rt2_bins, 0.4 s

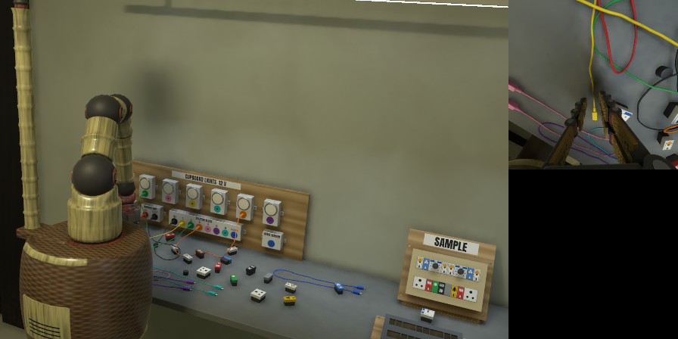R 509 198 32, -14 -20 -97, 82 -57 0, 26. Base. Camera -1093 -902 968, 91 32 -27, 35 -93 8

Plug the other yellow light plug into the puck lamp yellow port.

0 127 128 122 128 128 128 255 128 128 128
